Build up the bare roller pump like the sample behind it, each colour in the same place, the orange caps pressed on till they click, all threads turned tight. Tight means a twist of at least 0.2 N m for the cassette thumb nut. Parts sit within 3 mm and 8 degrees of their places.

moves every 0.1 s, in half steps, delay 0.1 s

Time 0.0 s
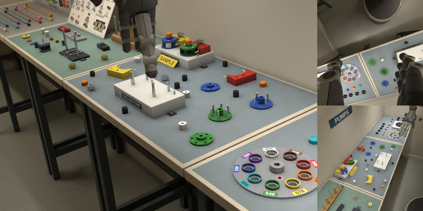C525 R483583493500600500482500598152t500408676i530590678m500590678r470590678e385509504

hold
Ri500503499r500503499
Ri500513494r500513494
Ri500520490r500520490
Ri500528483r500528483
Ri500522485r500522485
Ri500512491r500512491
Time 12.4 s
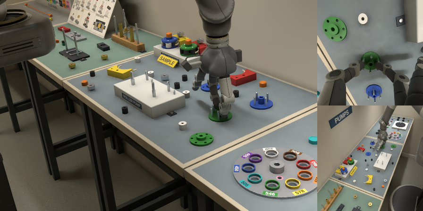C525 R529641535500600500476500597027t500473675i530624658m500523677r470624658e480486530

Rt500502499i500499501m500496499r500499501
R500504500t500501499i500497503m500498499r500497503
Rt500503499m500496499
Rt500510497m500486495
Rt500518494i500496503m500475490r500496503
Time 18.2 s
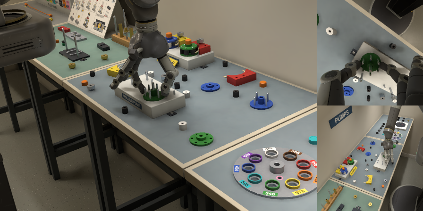C525 R483632556500600500411500546055t500460675i530620661m500539678r470622660e461467543

Rt500502500i500503497r500503497
Ri500503497r500504497
Ri500505496r500504496
Rr500502498
Ri500503497
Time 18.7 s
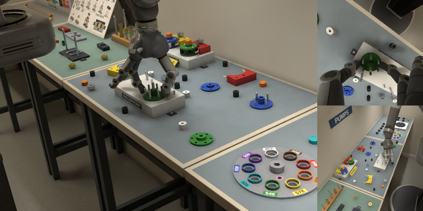C525 R483632556500600500411500546055t500460676i530622659m500538678r470624658e461467543

R500494500m500499500
R500482500t500507499i500497503m500490498r500497503
R501466498500502500500t500503500i500500501m500497500r500500499
R507448498500504500500t500511500m500491500
R522448498500512500500t500506499i500499500m500493499r500499500
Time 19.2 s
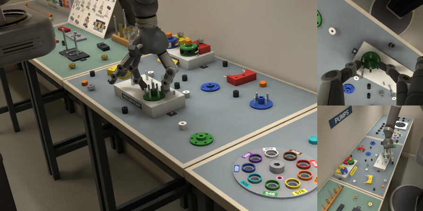C525 R483628556500600500411500546045t500464675i530624658m500532677r470624658e459464541

R545470495500524500500t500514496i500496503m500479494r500499501e491490485
R573490492500540500500t500504501i500501498m500497501r500505496e517510495
R600498490502554501500t500506499i500503497m500493499r500504496e531524499
R614500489502560501500t500498502i500507494m500507503r500505495e539532503
R618500487500562500500i500507494m500504502r500505496e541538507
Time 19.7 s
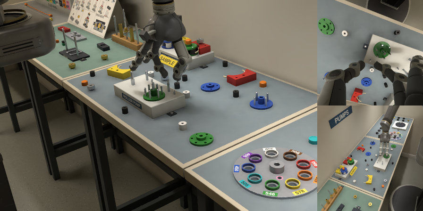C525 R499620555500600500429500570024t500474675i530618663m500521676r470621660e458463537

R619500485498564499500r500505496
R621500487498566499500i500504496r500505496
R621500487500564497500
R618500487500564497500
R614506489501562498500i500504496
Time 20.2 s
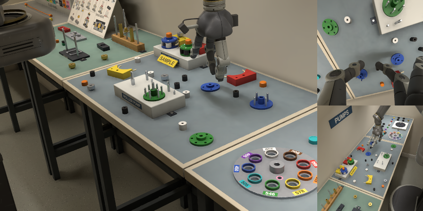C525 R532620551499600500483500599029t500472676i530622659m500525678r470624657e470475541

R608516489501558498500
R590534490500548497500
R563552492500532497500
R535554495500518497500i500504496
R514538498500508497500
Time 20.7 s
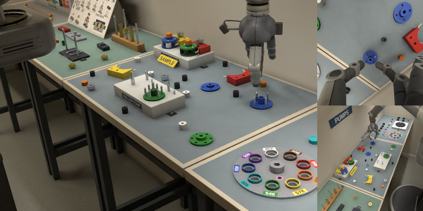C525 R559627549499600500532500595030t500472676i530622659m500525678r470625657e483496544

R503518500
hold
hold
hold
R499512502
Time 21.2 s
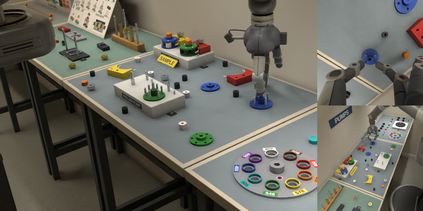C525 R561632548500600500536500593030t500472676i530622659m500525678r470625657e485500544

R497522500
R498528499
R500528500500498500500
R497528500
R498524499
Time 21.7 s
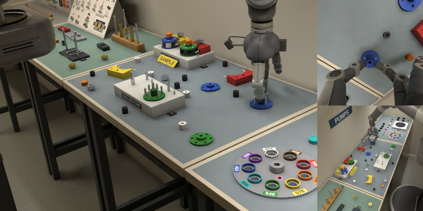C525 R560638548500600500535500594030t500472676i530622659m500525678r470625657e486504544

R501516498
R500512500
hold
hold
Rt500504500i500502498m500496500
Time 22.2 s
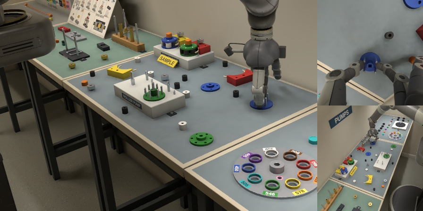C525 R560642548500600500535500594029t500472676i530622659m500525678r470625657e487507544

Rm500495500
Rt500504500
Rt500504500m500495500
Rt500504500m500495500
Rt500504500m500495500
Rt500504500m500500499
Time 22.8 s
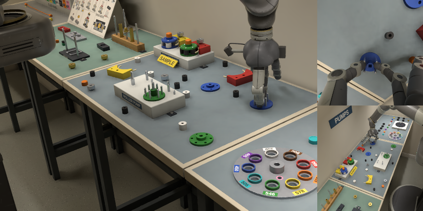C525 R560642548500600500535500594019t500477676i530621660m500519678r470625657e487507544

Rt500499500m500499500
Rt500508497i500502498m500486495r500497503
Rt500516494i500498501m500472488r500493506
Rt500522490i500495504m500465481r500493506
Ri500493505m500467482r500492506
Rt500522490i500495504m500466482r500492506
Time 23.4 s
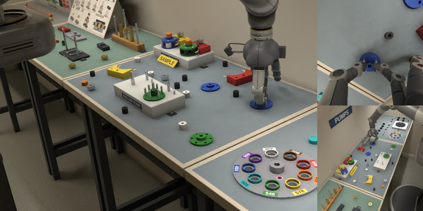C525 R560642548500600500535500594013t500480675i530616665m500516677r470620661e487507544

Ri500497502r500492506
Ri500499500r500492505
Rr500492505
R500490500i500501499r500492505
R496476502r500492505
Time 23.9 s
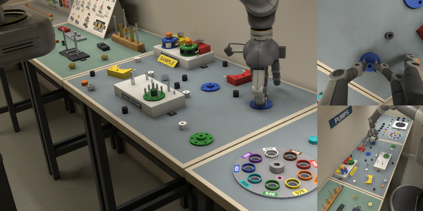C525 R560642548500600500535500594012t500480675i530604673m500516677r470608670e487507544

R479448507500494500500r500493504
R458420515500488500500e463420511
R426404528500480500500e442394515
R400406538499472502500r500498501e428388514
R383426544499466502500e424398511
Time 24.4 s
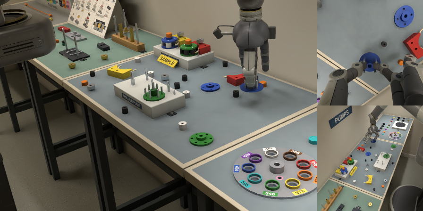C525 R551626551501600500527500596012t500480675i530603673m500516677r470599675e479489545

R377452545500464503500e426416510
R374476545500464503500e436436510
R376492547499464502500
R374500548499464502500
R374500548500466503500
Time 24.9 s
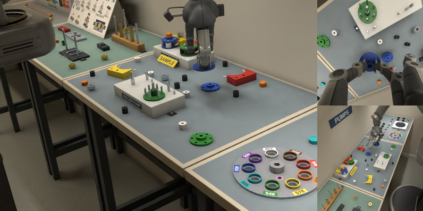C525 R518615563501600500493500600012t500480675i530603673m500516677r470598675e459467548

R376500547500466503500
R378500543499464502500
R378500543499464502500
R384500543499468502500
R402500537500472503500
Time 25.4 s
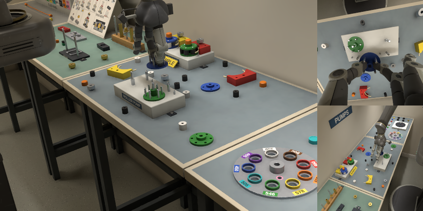C525 R483615576501600500460500592012t500480675i530603673m500516677r470598675e444458552

R425504527500478503500
R458510515502488501500
R482516506500496500500
R495512503
R499506502
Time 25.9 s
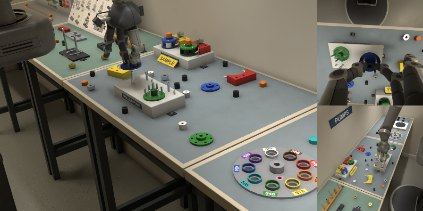C525 R466617582500600500445500584012t500480675i530603673m500516677r470598675e438457557

R500502500502500501500
hold
hold
hold
R500508500500498500500
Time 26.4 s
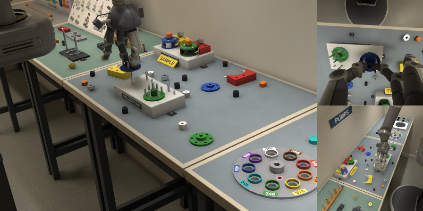C525 R466618582500600500445500584012t500480675i530603673m500516677r470598675e439457556

R502516501
R502516501500498500500
R499512502
R498516499
R500520500
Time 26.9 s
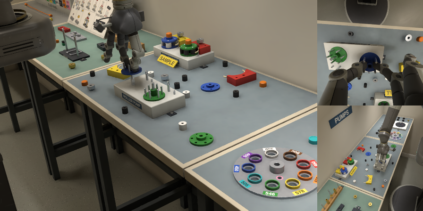C525 R466621583500600500444500583012t500480675i530603673m500516677r470598675e441459558

R500526500
R500528500
R498524499
R500518500
R500518500
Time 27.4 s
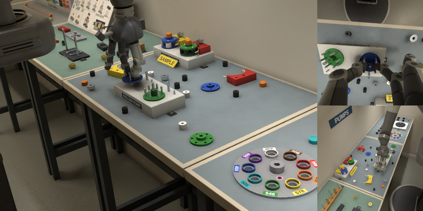C525 R466628583500600500444500583012t500480675i530603673m500516677r470598675e445464562

R498518499
R500514500
R500510500
hold
hold
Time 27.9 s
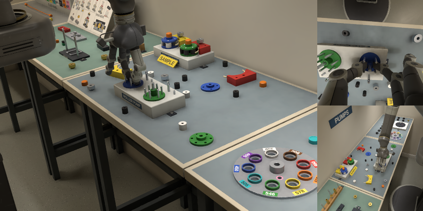C525 R466632583500600500444500583012t500480675i530603673m500516677r470598675e448467565

hold
Rt500511496i500503498m500482493
Rt500499500i500501500m500499500
Rt500498500m500501500
Rt500497500m500502500
Rt500497500m500503500
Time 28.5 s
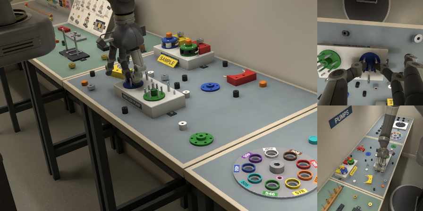C525 R466632583500600500444500583016t500478675i530603674m500517678r470598675e448467565

Rt500497500m500504500r500502499
Rt500498500i500503498m500504500r500505497
Ri500512492m500504500r500515491
Ri500516488r500519487
Ri500515489r500516489
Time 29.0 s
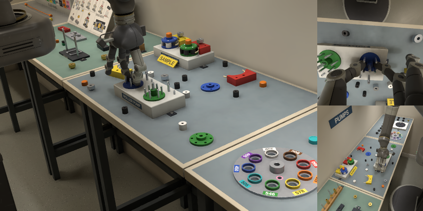C525 R466632583500600500444500583024t500475675i530610669m500523678r470607670e448467565

Rt500499501i500510492r500513490
Ri500509492
Ri500505496r500505496
Ri500503497
hold
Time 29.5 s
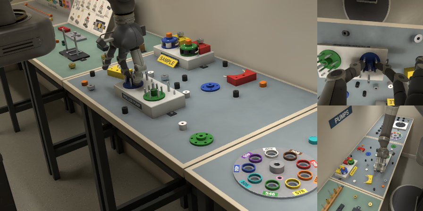C525 R466632583500600500444500583026t500474676i530623659m500524678r470623658e448467565

R500494500t500499500
R500484500
R500466503
R504448511r500500499
R509450527
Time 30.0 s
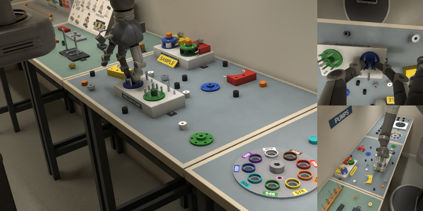C525 R466628583500600500444500583027t500474676i530624657m500524678r470624658e445464563

R515470548499502502500r500501499e474492513
R518490551499504502500e486506524
R513498538e496508517
R506498518e500506510
R503498505e500502503
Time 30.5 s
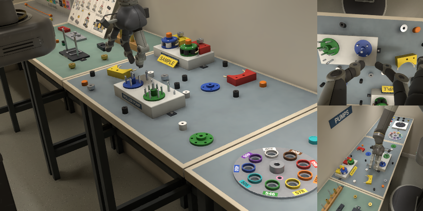C525 R469621593499600500445500584027t500474676i530624657m500524678r470625656e440462564

hold
hold
hold
Rt500497501m500504501
Rt500483505m500519505
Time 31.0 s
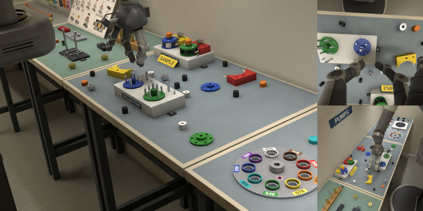C525 R469621594499600500445500584027t500473676i530624657m500524678r470625657e440462564

Rt500457506m500539505
Rt500441500m500555500
Rt500449495m500549495
Rt500467493
Rt500485495
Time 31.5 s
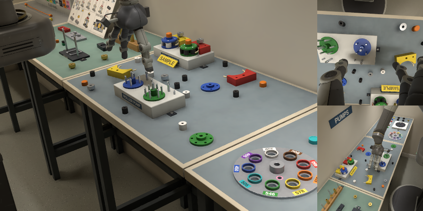C525 R469621594499600500445500584143t500417679i530624657m500583681r470625657e440462564

hold
hold
R502500501t500507499m500492500
R500500503t500511500m500488500
R500500503t500511500m500489500
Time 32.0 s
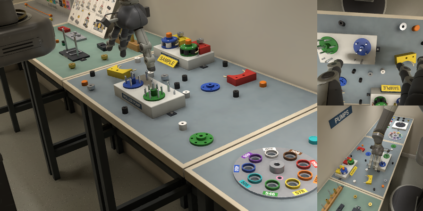C525 R470621594499600500445500584150t500412677i530624657m500585679r470625657e440462564

R502500504t500509499m500490499
R502500504t500508499m500489499
R502500507t500507499m500489499
R504500508t500506500m500488500
R502500510t500507500m500487500
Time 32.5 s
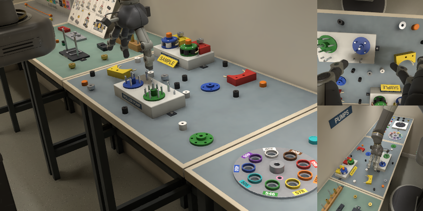C525 R470621596499600500445500584118t500426676i530624657m500567678r470625657e440463565

R502500510t500507500m500487500
R504500511t500508500m500487500
R506500512500502500500t500509500m500487498
R504502514t500509500m500488493
R506502515t500510500m500488487
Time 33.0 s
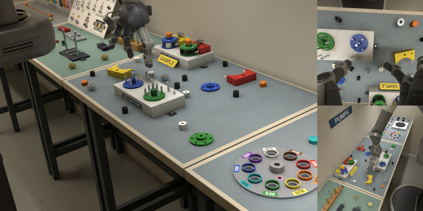C525 R471621599499600500446500584088t500436676i530624657m500547677r470625657e440463566

R506502515t500510500m500488485
R506504518t500510500m500489489
R505504519t500510499m500489495
R505506519500502500500t500511492m500490498
R508508519t500512487m500494499
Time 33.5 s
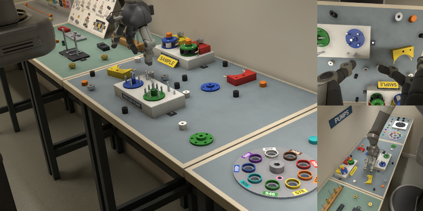C525 R472622604499600500446500584056t500449676i530624657m500529661r470625657e441466569

R508510519t500512484m500495500
R508510519t500512488
R507512521t500509493
R505512519t500507498
R506514518501502498500t500506500
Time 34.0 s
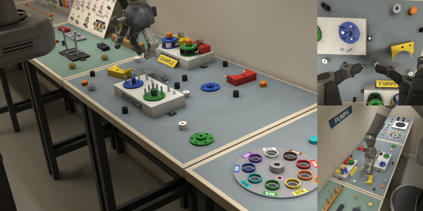C525 R474625609499600500447500585031t500468657i530624657m500523660r470625657e442469573

R506514518t500505501
R507514521t500504500m500498499r500499501
R506516518t500505498i500496504m500494497r500495504
R506516518500500500500t500500499i500501500m500499499r500500501
R506516515t500502500m500502501r500501499
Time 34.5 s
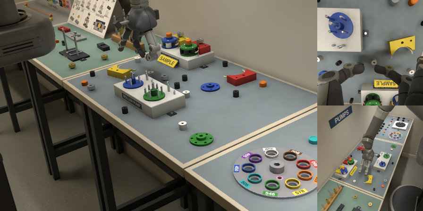C525 R476629614500600500448500585021t500474657i530623658m500519659r470622659e443474577

R504516514500502500500
R504514511t500501501
R504514511
R504512511
R502512510
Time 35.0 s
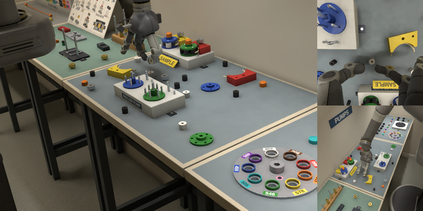C525 R477634618500600500449500586024t500475658i530624658m500522660r470624657e445479581

R502512507
R502510507
R501508506
R502506504
R502506504
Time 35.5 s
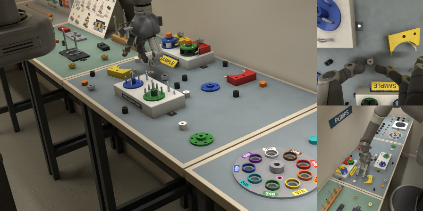C525 R478636620500600500449500586024t500475658i530624658m500522660r470624657e446481582

hold
R500502500
hold
R500502500
hold
hold
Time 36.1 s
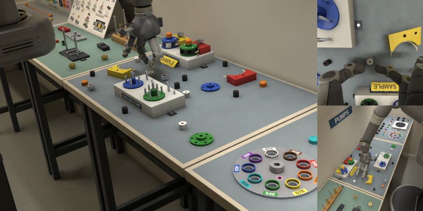C525 R478637620500600500449500586024t500475658i530624658m500522660r470624657e446482583

hold
R500512500t500502499i500500499m500498499
R502524501500502500500t500504498i500498501m500494497r500496503
R502530501t500502499i500501499m500497499r500500501
R500528500t500504499i500501499m500495498r500496504
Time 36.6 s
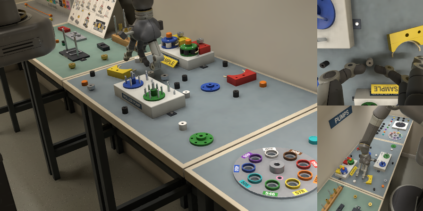C525 R478641621500600500449500586019t500477657i530619662m500519659r470622659e447485584

R500522500t500500501i500505496m500502502r500503498
R501514498i500505496
R500506500r500502498
R500502500
hold
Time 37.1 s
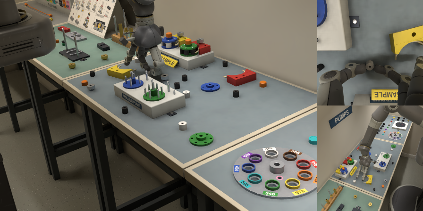C525 R478645621500600500449500586019t500478658i530624658m500520660r470624657e449488586

Rt500505500m500496500
Rm500495500
Rt500505500m500495500
Rt500500499m500498498
Rt500501498i500497502m500495496r500496503
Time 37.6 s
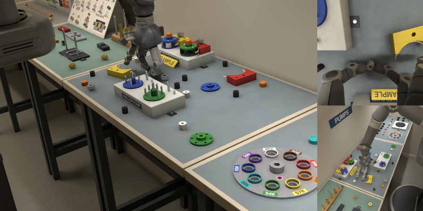C525 R478645621500600500449500586014t500481658i530624657m500518661r470624657e449488586

Ri500495504r500494505
Rt500503499i500494505m500495499r500493506
Rt500504499i500493506m500495499r500493505
Ri500492506m500494498r500492506
Rt500505498i500492505m500493497r500492505
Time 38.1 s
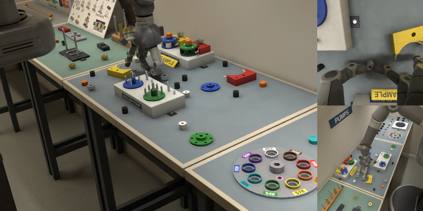C525 R478645621500600500449500586014t500480658i530617663m500517660r470616664e449488586

Ri500494504m500492497r500492505
Rt500506497i500493505m500492496r500492505
Ri500492505m500491496r500493504
Rt500507497m500490496r500493504
Rt500507496i500495503m500489495r500494504
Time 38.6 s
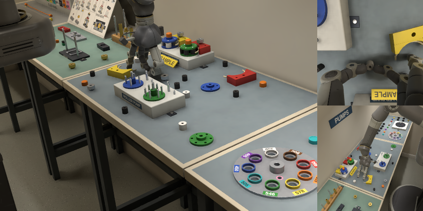C525 R478645621500600500449500586014t500480658i530605671m500517660r470604671e449488586

Rt500508496i500494503r500494503
R500500500i500494503r500494503
R498492499
R499478494500502500500i500496502r500497501
R498448480500508500500
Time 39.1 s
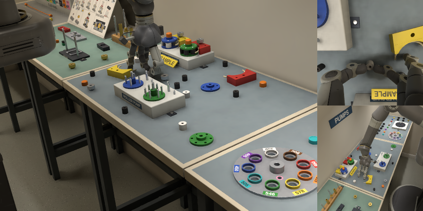C525 R478644621500600500449500586013t500480658i530598675m500517660r470597675e448488585

R493420458500518500500
R486408428500532500500
R480414400500544500500
R479440386499550502500
R480466384499552502500
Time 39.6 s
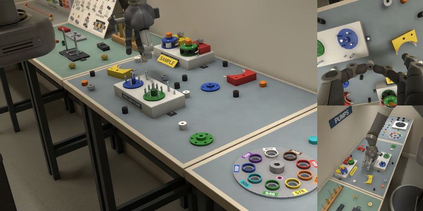C525 R475623602501600501475499597013t500480658i530596676m500517660r470595676e441468572

R482488401499544502500
R486502425499534502500
R492512455497520500500
R497516482497508500500
R498514496
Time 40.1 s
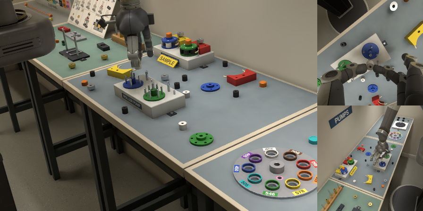C525 R471621582500600501507499600013t500480658i530596676m500517660r470595676e440460562

hold
R498502499
hold
R500500500
hold
R500502500
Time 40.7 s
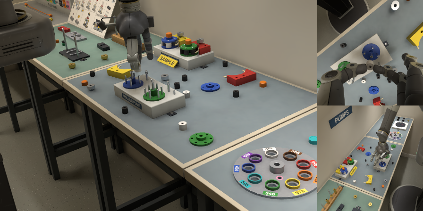C525 R471623581500600500507500600013t500480658i530596676m500517660r470595676e441462563

R500510500
R501518498
R501520498
R500516500
R500516500
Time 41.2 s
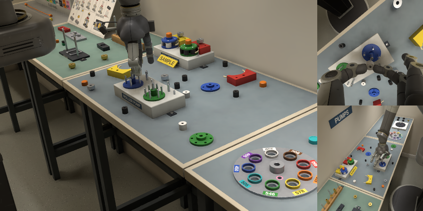C525 R471627581500600500507500600013t500480658i530596676m500517660r470595676e443464564

R500518500
R498520499
R498522499
R500518500
R499512502
